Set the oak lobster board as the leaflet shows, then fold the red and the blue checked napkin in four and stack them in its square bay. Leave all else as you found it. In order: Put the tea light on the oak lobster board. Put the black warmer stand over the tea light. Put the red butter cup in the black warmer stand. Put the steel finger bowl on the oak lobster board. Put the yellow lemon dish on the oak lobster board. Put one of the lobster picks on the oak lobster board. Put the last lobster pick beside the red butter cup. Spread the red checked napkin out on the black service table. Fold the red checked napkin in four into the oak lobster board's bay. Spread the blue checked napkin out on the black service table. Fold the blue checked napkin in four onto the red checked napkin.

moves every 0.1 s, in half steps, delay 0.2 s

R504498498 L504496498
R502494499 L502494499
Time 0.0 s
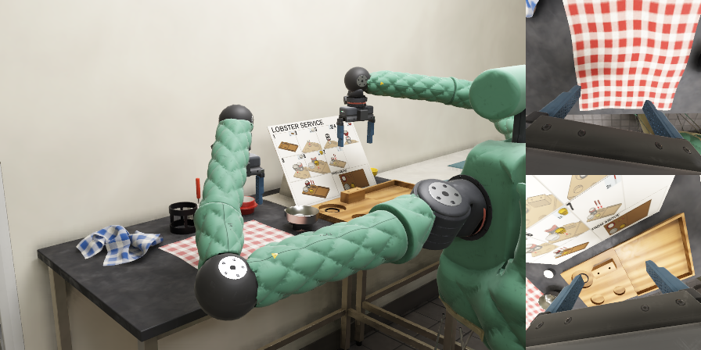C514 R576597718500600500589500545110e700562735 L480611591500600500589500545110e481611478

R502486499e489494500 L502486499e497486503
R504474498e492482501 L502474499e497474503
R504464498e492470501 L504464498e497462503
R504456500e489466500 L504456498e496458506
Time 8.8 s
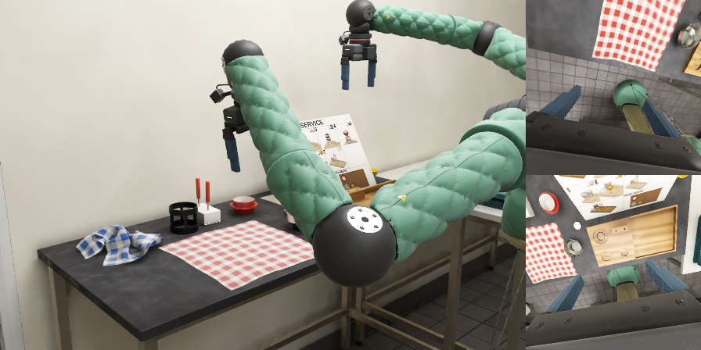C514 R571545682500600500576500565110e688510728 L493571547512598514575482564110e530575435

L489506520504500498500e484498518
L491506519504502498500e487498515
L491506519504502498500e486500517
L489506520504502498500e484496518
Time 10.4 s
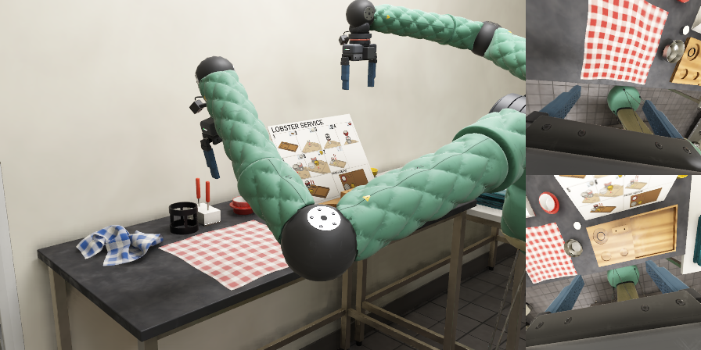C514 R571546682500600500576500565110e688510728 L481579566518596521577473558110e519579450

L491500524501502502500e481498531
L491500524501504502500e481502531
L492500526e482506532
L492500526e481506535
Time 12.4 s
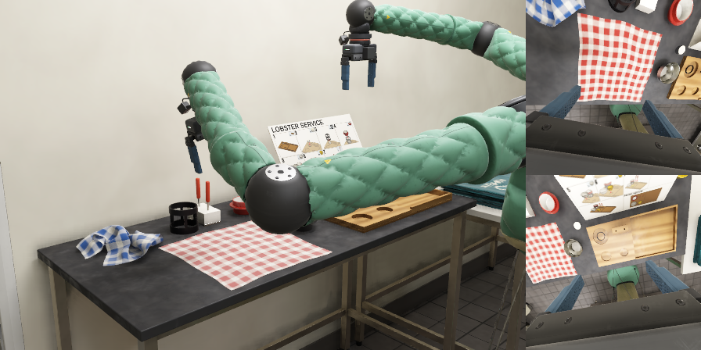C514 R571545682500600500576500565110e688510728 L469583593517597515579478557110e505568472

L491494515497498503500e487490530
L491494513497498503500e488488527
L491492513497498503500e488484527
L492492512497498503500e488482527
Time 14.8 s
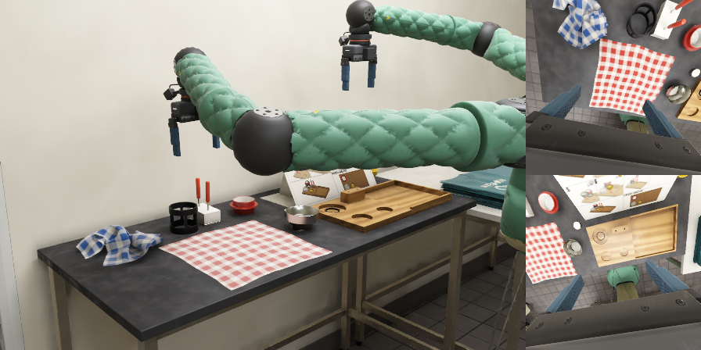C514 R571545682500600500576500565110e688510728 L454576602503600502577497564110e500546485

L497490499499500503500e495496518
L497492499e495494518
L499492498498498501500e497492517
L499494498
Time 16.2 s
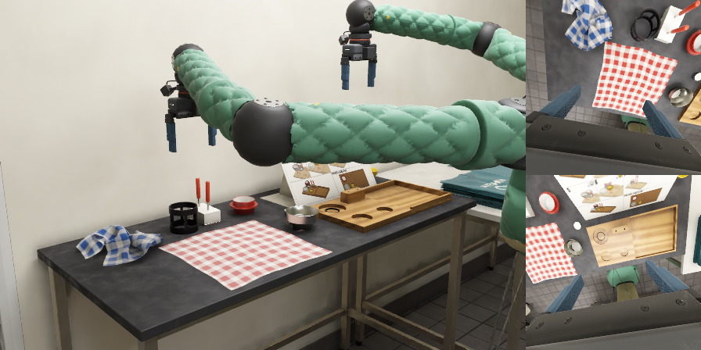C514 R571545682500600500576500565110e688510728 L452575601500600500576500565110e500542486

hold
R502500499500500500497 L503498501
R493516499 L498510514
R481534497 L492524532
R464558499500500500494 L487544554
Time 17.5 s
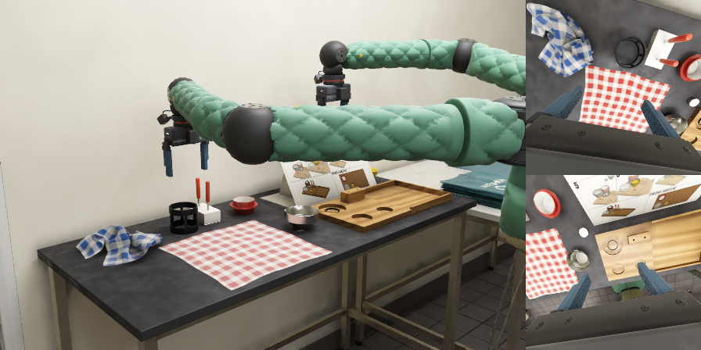C514 R550578681501600500576499565084e669524726 L443599630500600500576500565105e494548513

R443592495501500502494 L481568565
R444592492e432556471 L490556537
R446588492501500502495e435552468 L500540511
R448588491e436558465 L504518498
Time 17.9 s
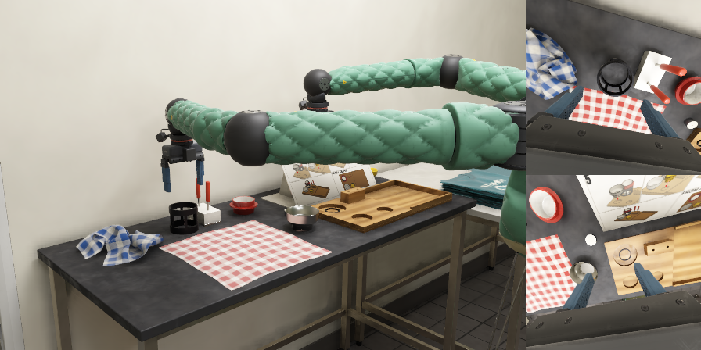C514 R538599680501600500576500565072e658537722 L438615646500600499576500565102e494554531

R448592493501500502495
R451586498
R460588498
R475568498
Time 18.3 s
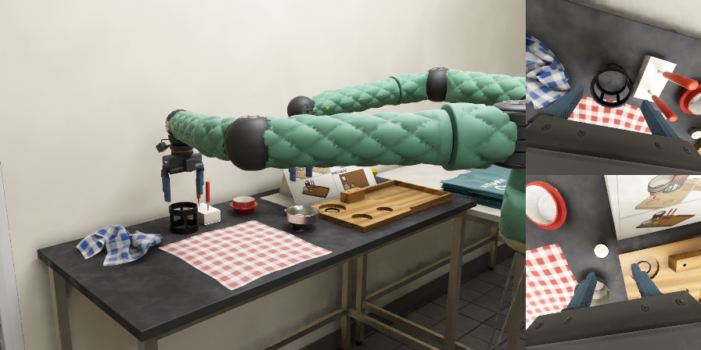C514 R525618678500600500576500565062e646546717 L438621647500600500576500565102e494555532

R493546499
R503520501
hold
hold
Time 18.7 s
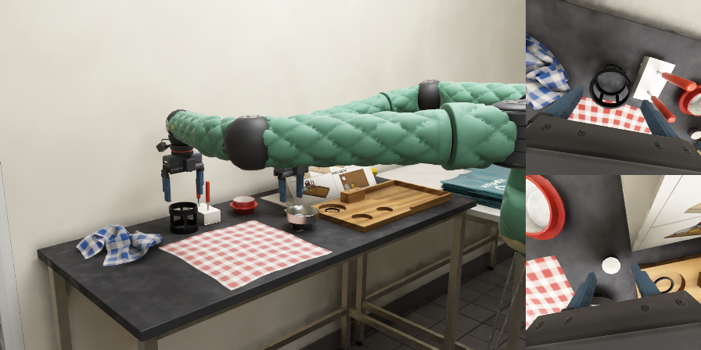C514 R519634678500600500576500565062e640556712 L438622648500600500576500565102e494556533

hold
hold
hold
R504496498
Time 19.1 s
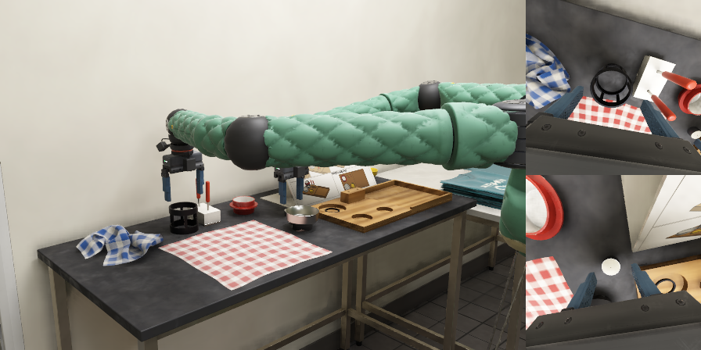C514 R519635678500600500576500565062e640556712 L438621647500600500576500565102e494556532

R506494499
hold
R504494500
hold
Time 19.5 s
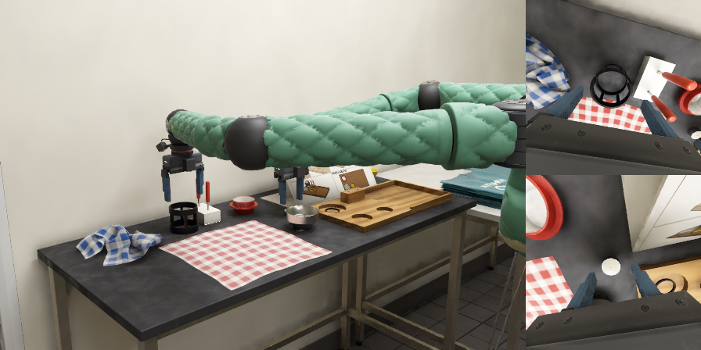C514 R519635678500600500576500565062e640556713 L438621647500600500576500565102e494556532

hold
R499510498
R498522496
R498532495
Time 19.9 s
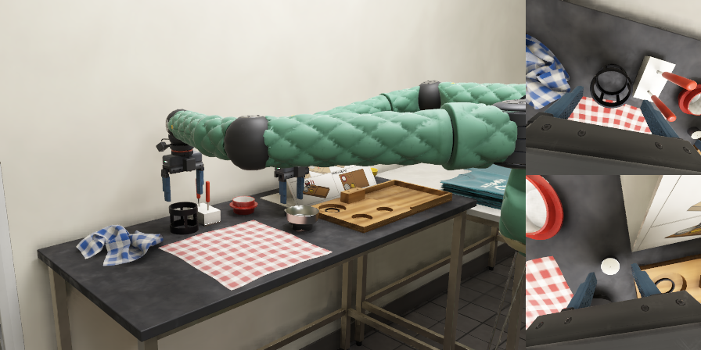C514 R519635678500600500576500565062e641556713 L438621647500600500576500565102e494556532

R498534496
R500532496
R502522499
R502510499
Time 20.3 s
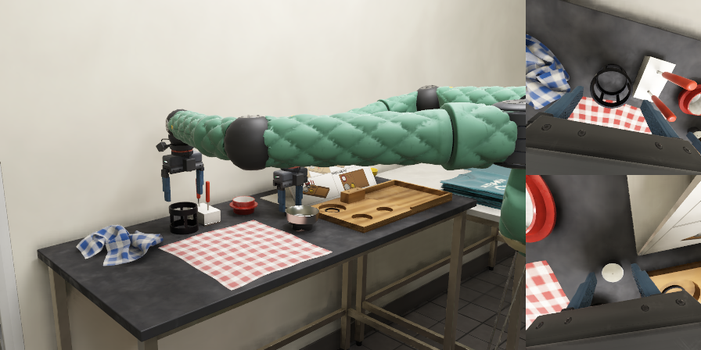C514 R518642677500600500576500565062e639560711 L438621647500600500576500565102e494556532

hold
hold
R504498500500500500462
hold
hold
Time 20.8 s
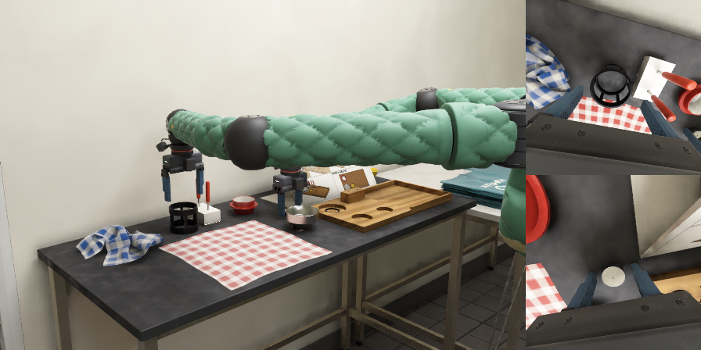C514 R518645677500600500576500565062e639562711 L438621647500600500576500565102e494556532

R502496499
hold
hold
hold
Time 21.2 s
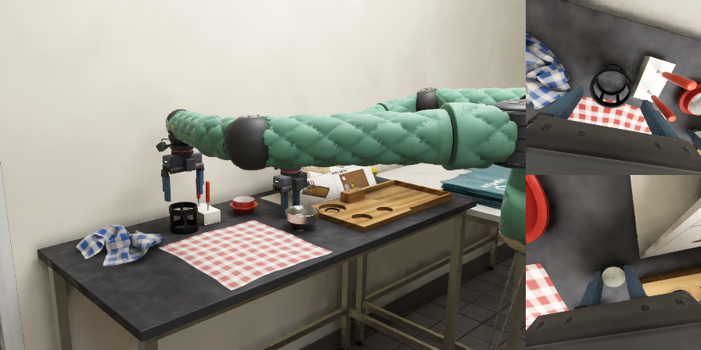C514 R518645677500600500576500565037e639562711 L438621647500600500576500565102e494556532

hold
R503478501
R506460499
R522442499
R542436501
R569450506
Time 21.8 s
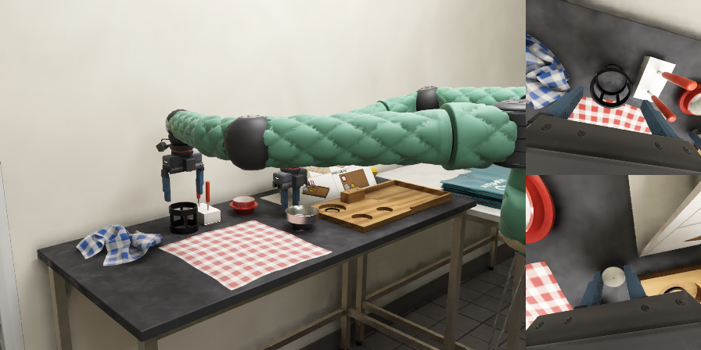C514 R518641677500600500576500565037e639560711 L438622647500600500576500565102e494556532

R593472506
R602488507
R601494505
R592502505e558502531
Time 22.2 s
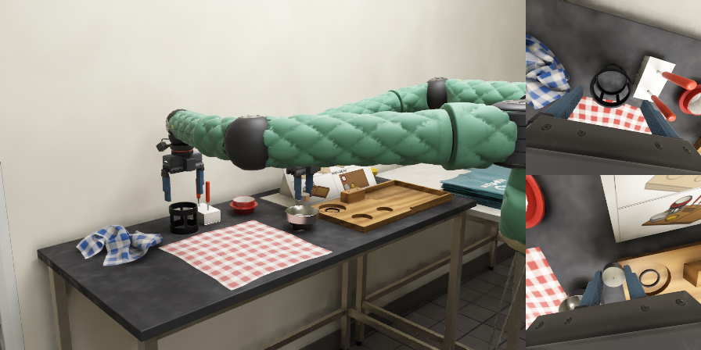C514 R532632678499600501576500565037e651553720 L438621647500600500576500565102e494556532

R580512503e548506524
R548524500499502498500
R520528500
R504518500
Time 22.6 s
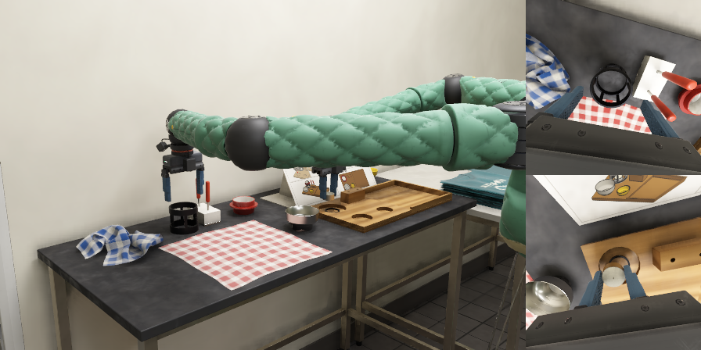C514 R551632679499600500576500565037e666552728 L438621647500600500576500565102e494556532

R502506499
hold
hold
hold
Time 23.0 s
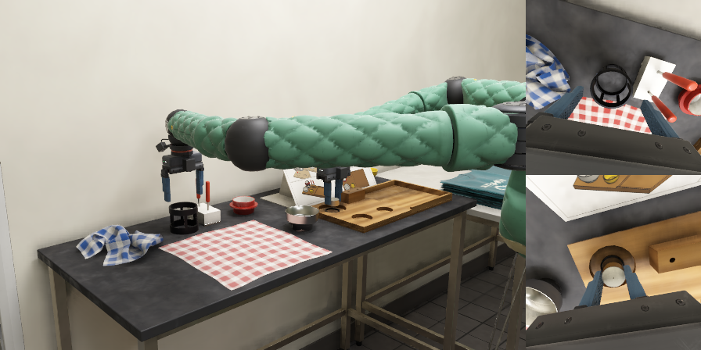C514 R553637679500600500576500565037e667554728 L438622647500600500576500565102e494556532

hold
R502500499
R502504499
R502508499
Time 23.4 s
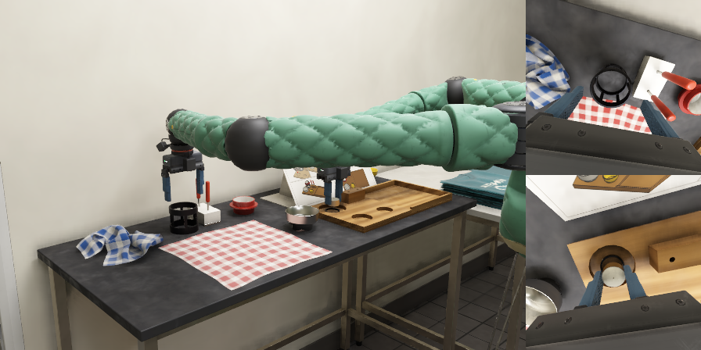C514 R553637679500600500576500565037e667554728 L438621647500600500576500565102e494556532

R504508498
R504508498
R502508499
R502508499
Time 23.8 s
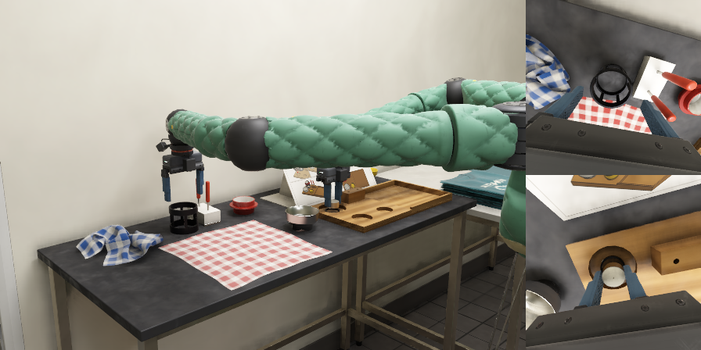C514 R553639679500600500576500565037e667555728 L438621647500600500576500565102e494556532

R502508499
R503508501
R503506501
R504506500
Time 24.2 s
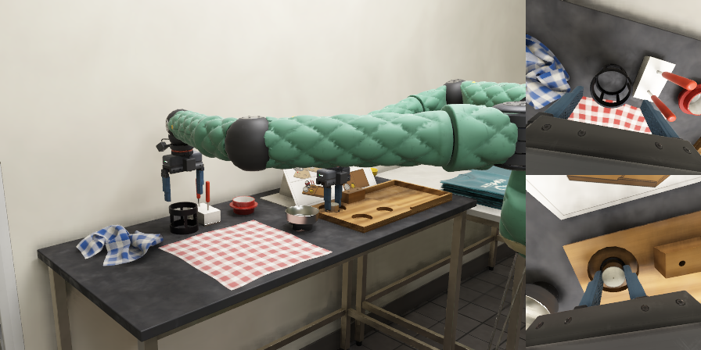C514 R553641679500600500576500565037e666557728 L438621647500600500576500565102e494556532

hold
hold
R504498498500500500516 L501510497
L498526496
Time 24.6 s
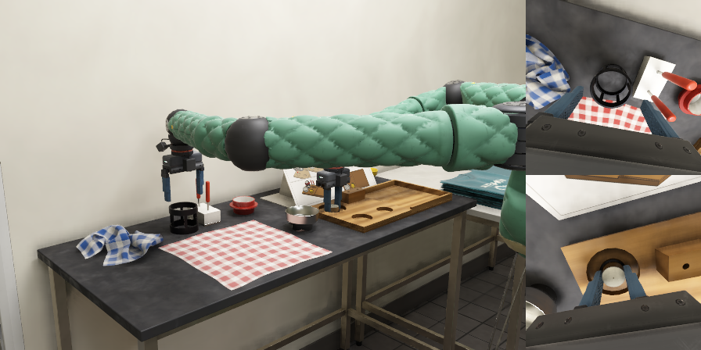C514 R553643679500600500576500565037e666557728 L438621647500600500576500565102e494556532

L497538497
L499536498e503522531
L502534499e504520529
L504526500502500499500e503518527
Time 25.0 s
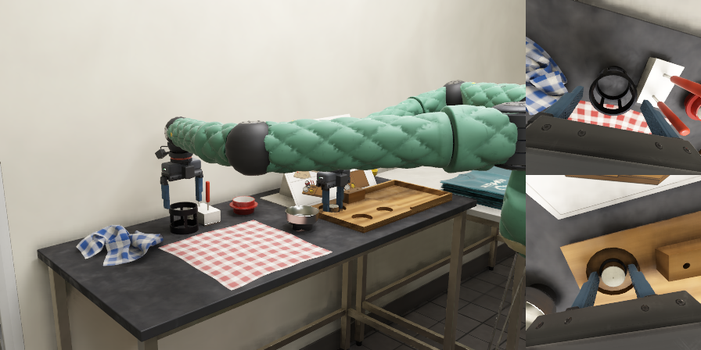C514 R553643679500600500576500565053e666557728 L437628647500600500576500565102e494559533

L504516498
L502500499
hold
L504496498500500500470
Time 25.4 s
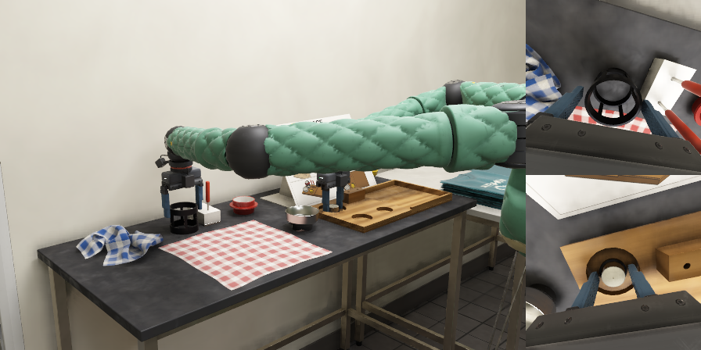C514 R553643679500600500576500565053e666557728 L437634647501600500576499565102e494561533

hold
hold
hold
R502494499
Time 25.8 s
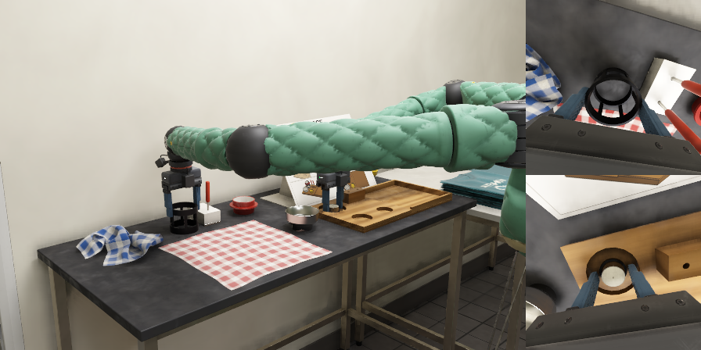C514 R553643679500600500576500565053e666557728 L437633647501600500576499565085e494561533

R502484499
R504474500
R504472500
R503474501
R502484499
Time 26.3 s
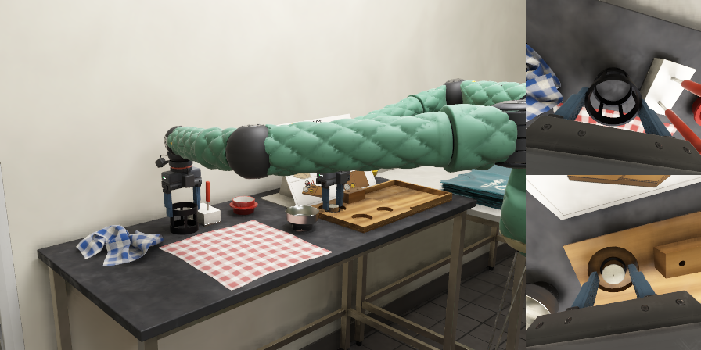C514 R553640679500600500576500565053e667556728 L437633647501600500576499565085e494561533

R502492499
hold
hold
R502476499 L503476501
R504452500 L504452500
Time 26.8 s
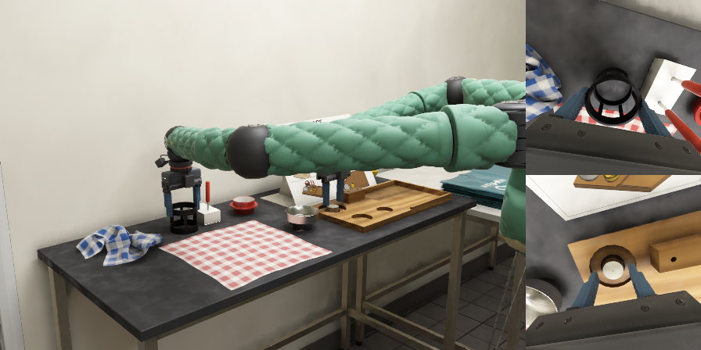C514 R553637679500600500576500565053e667554728 L437633647501600500576499565085e494561533

R511430504 L506420499
R521422512498502501503 L513400494e499472513
R536438527494514501500 L540404486e499466492
R554464542489528500504 L568424476
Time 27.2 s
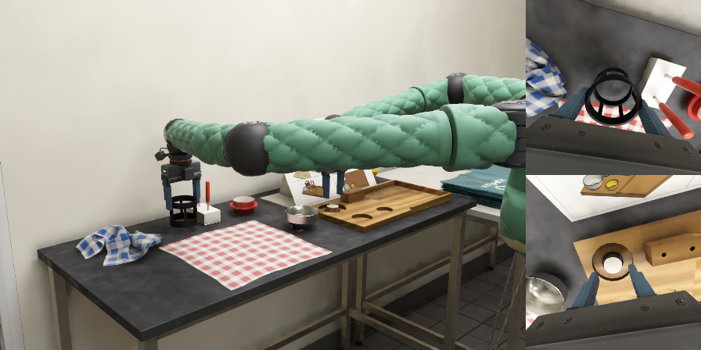C514 R553629679500600500576500565053e669550729 L437626647501600500576499565085e494558532

R568488553487534501500 L590454466
R569490561487536501504e581516525 L598474465
R574498563487536499500e587514522 L603492467
R575498565487536499504e585516519 L606496472
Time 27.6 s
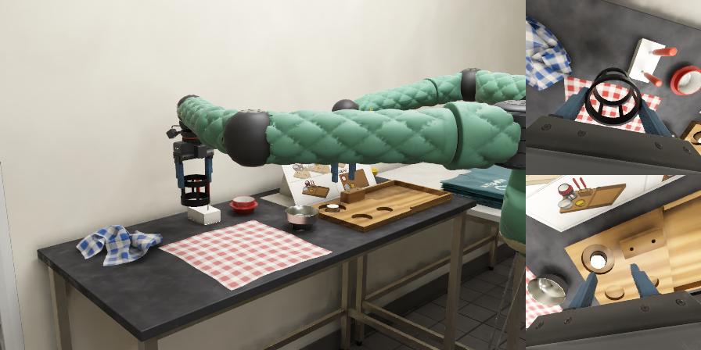C514 R564620688498600494586505551059e683548734 L450610642500600501576500565085e494551521

R574496563487536501500e587518513 L608496486
R574496563487536501503e591516512 L611494503e498508505
R577500564485536500500e591522507 L613500517e498508525
R574492563486536502504 L606492531500500500500e496500539
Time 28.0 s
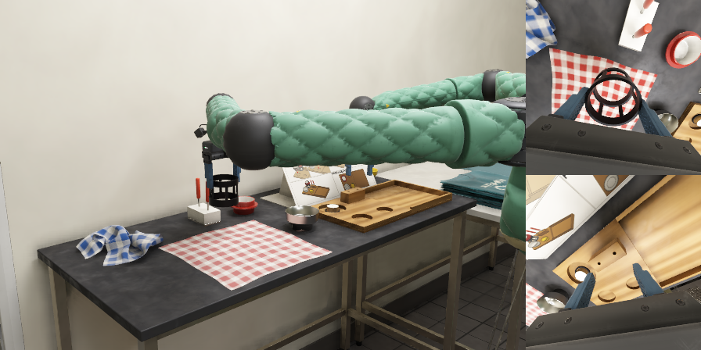C514 R579619701495599485596509525067e705549738 L471609637500600501576499565085e494551511

R577498564487536501500 L608500539e495506553
R574496563487534501504 L603496544e496506563
R573494566487536499500 L600494551e496504574
R575496565487538499503 L597496555e498506582
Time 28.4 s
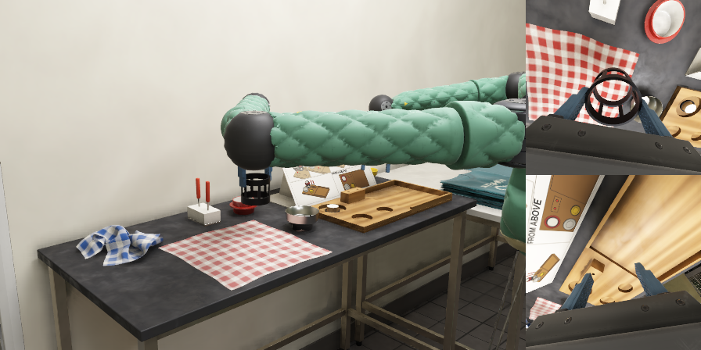C514 R595620715489597477599511497074e727552739 L494610642500600500576500565085e494551514

R574496561487536501500 L594496557e499506586
R572498562487534501504 L592496557e502504591
R567496562487536501500 L593494559e505504594
R560496561487536501504 L590494558500500500500e508504595
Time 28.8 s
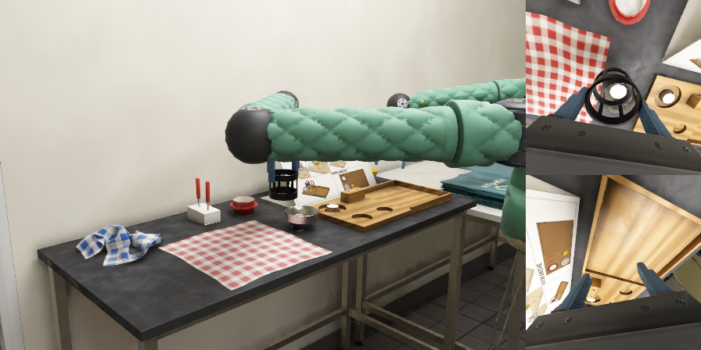C514 R610619729481594472595510470081e747553737 L514610654500600500576500565085e494551528

R553498559487536501500 L592496557e511506598
R543498557487534501503 L589496556e515506596
R534498555489534500500 L586502555e519508595
R527500556489534500500 L583512553e522512593
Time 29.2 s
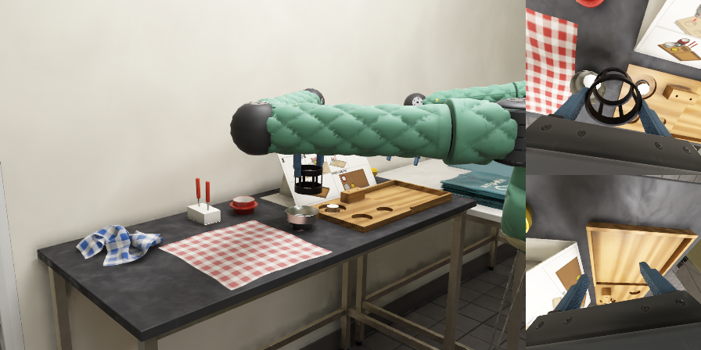C514 R624619743472591469583506444089e763554733 L534609667500600500576500565085e495551546

R517502558491526500500 L561534538500500500500e519524571
R507506565494516501500 L538554520e514536546
R484510575498508501500e448512517 L514554507e508532527
R462516585 L504542498
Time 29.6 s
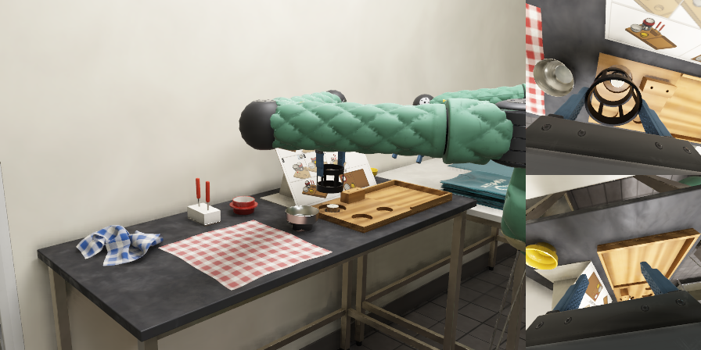C514 R630620756464588469568501427092e769555731 L551613678499600499576501565085e499553563

R442522581 L498520496
R426518575
R423524568
R429520561e377518520
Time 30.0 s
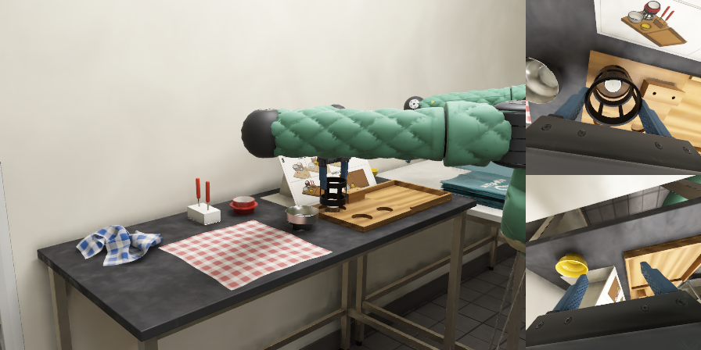C514 R623624774463587469565500424092e757558734 L553623679500600500576500565085e500558565

R444512545
R460506529
R482502513
hold
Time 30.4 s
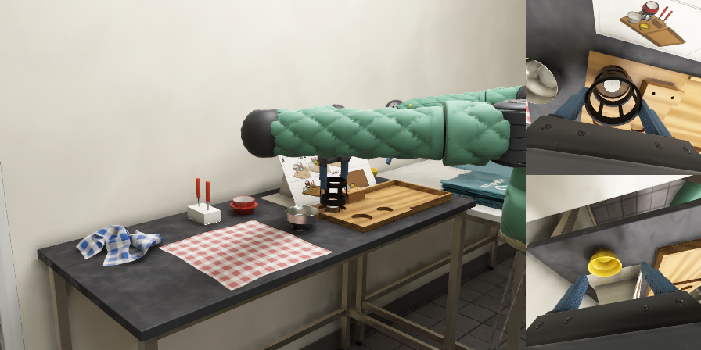C514 R609629787463587468565500424092e737560738 L553623680500600500576500565085e500557565

hold
hold
hold
hold
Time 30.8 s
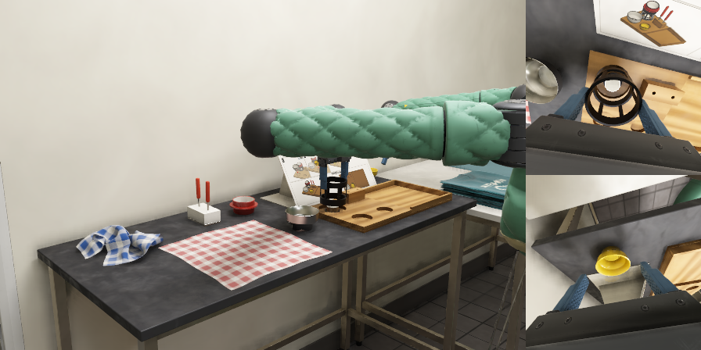C514 R606629789463588469565501424092e734561738 L553623679500600500576500565085e500557565

R498496496 L498498496
R496496495 L498498495
L498496495
hold
hold
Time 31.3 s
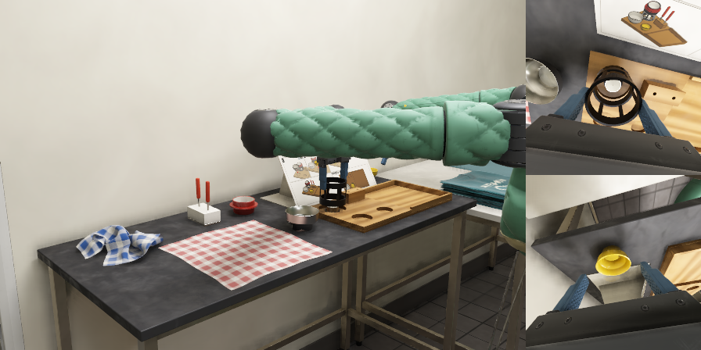C514 R605630789463588469565501424092e733561739 L553624679500600500576500565085e500558564

hold
L501500497
R500496496 L501504497
L499506498
L499506498
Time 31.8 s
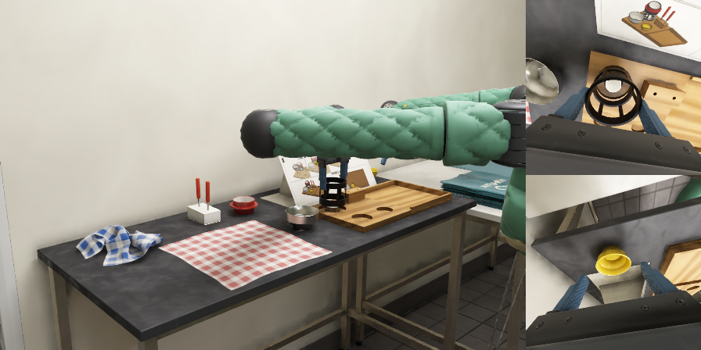C514 R605630789463588469565501424092e733561739 L553624679500600500576500565085e500558564

L500508496
L500508496
L501508497
L501506497
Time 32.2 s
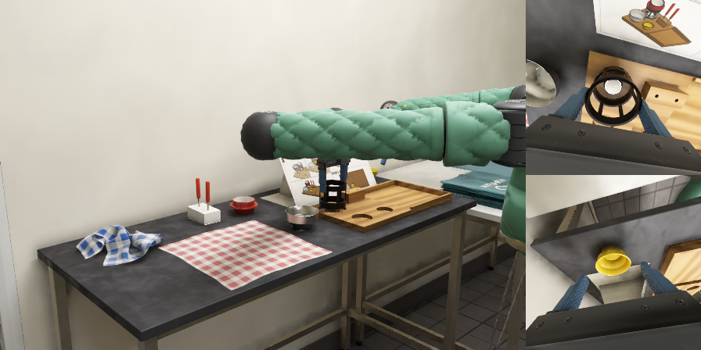C514 R605630789463588469565501424092e733561739 L553626679500600500576500565085e500559564

L501506497
L500506496
L501508497
L499506498
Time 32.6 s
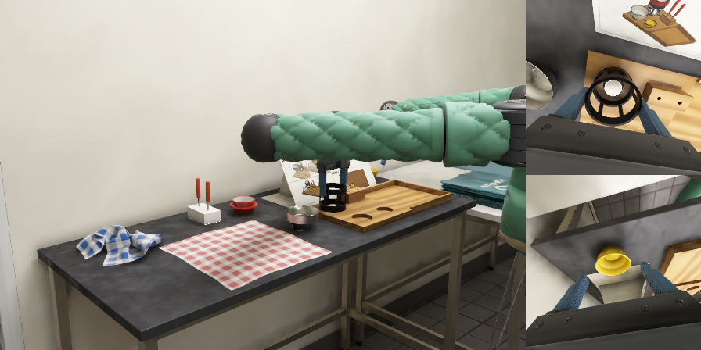C514 R605630789463588469565501424092e733561738 L553629679500600500576500565085e500560565

L499504498
hold
hold
L501498497500500500515
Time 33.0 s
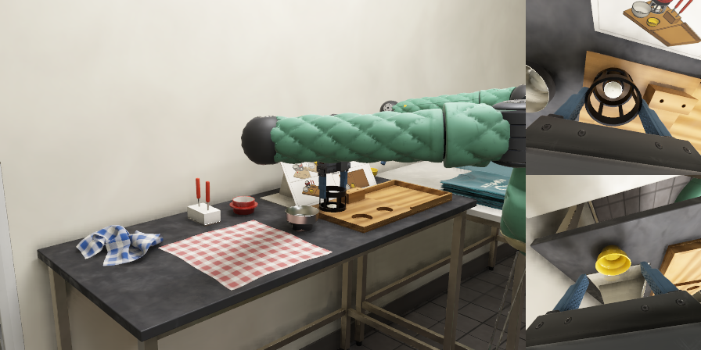C514 R605630789463588469565501424092e733561738 L553631679500600500576500565085e500562565

hold
hold
hold
L500494496
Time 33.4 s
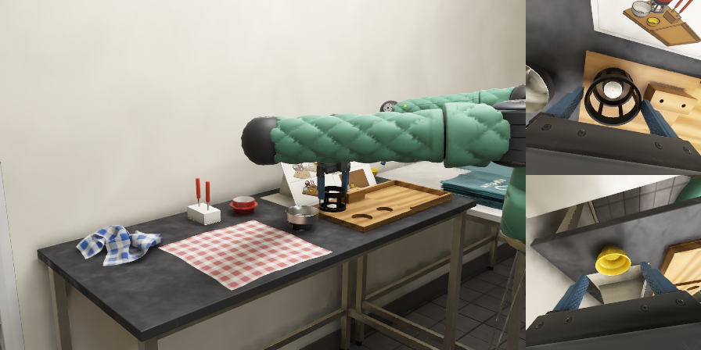C514 R605630789463588469565501424092e733561738 L553631679500600500576500565100e500562564

L500476496
L493456494
L474446486e497474493
L452452476500500500497
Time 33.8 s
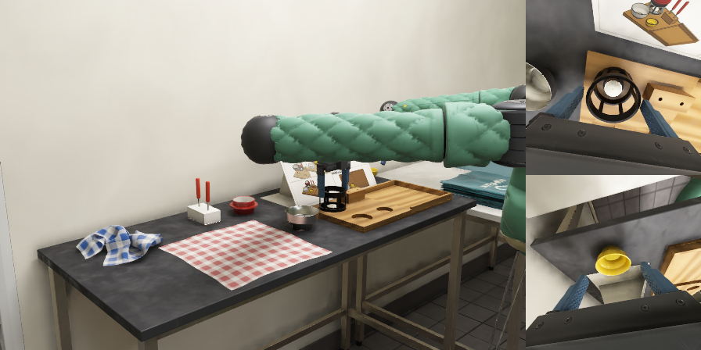C514 R605630789463588469565501424092e733561739 L553628679500600500576500565100e500561564

L423472466
L403490465
L393498476
L390498495500500500496e496498482
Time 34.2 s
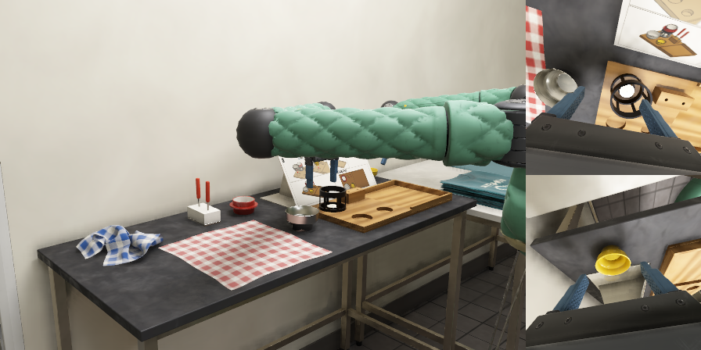C514 R605630789463588469565501424092e733561739 L540620674500600500576500565097e498556557

L393498511
L393496522
L396498527501500502500
L396496532501502502496e508508538
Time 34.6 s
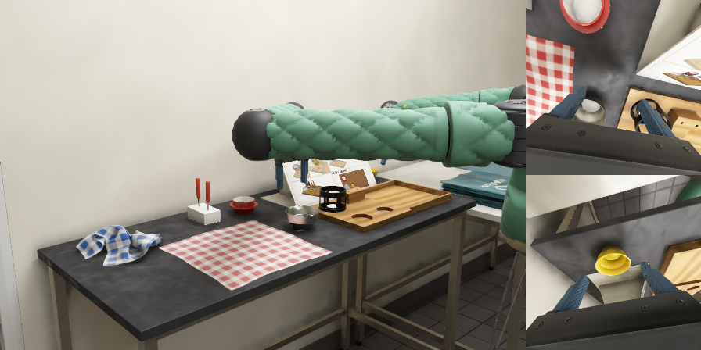C514 R605630789463588469565501424092e733561738 L517621674500600500576500565093e496555549

L398498533e511506548
L401500534e513508553
L408514530e514512555
L424524526
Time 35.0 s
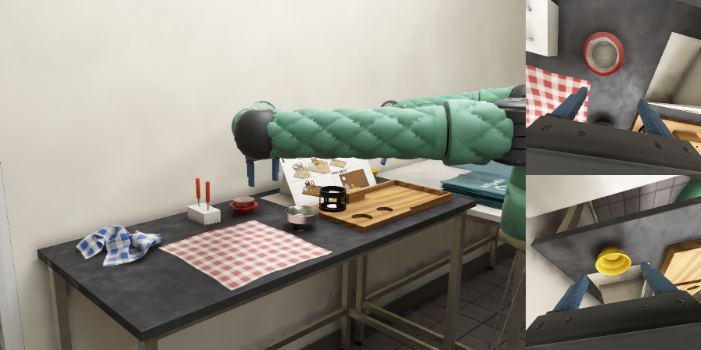C514 R605630789463588469565501424092e733561739 L495621682500600500576500565089e497556553

L460534514
L486532502
L501520497
L503504497
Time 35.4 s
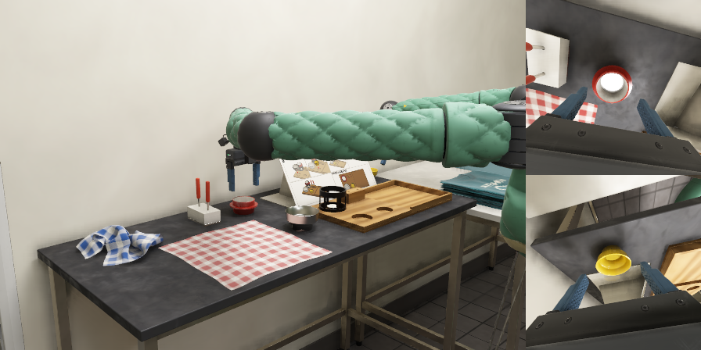C514 R605630789463588469565501424092e733561738 L481627686500600499576500565089e499558560

hold
hold
hold
L501500497
L498510496
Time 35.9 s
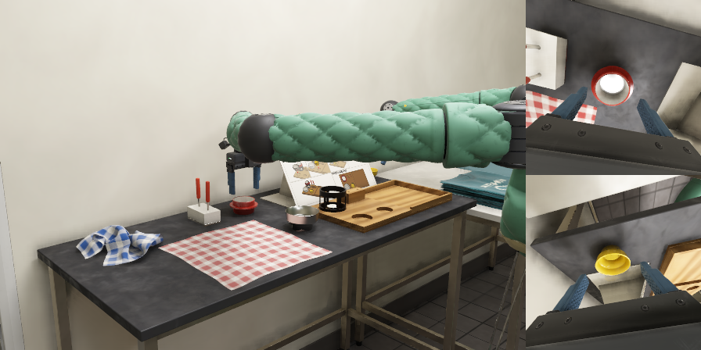C514 R605630789463588469565501424092e733561738 L482629686500600500576500565089e499559560

L498520496
L498530496
L498532496
L498530496
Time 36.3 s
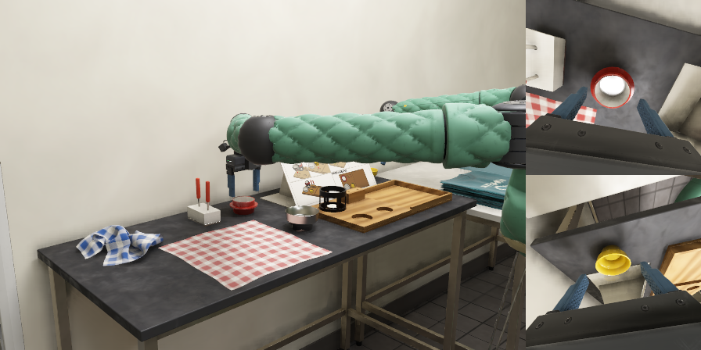C514 R605630789463588469565501424092e733561738 L481631686500600500576500565089e499561560

L498522496502500499500
hold
L500502496
L501496497e507502525
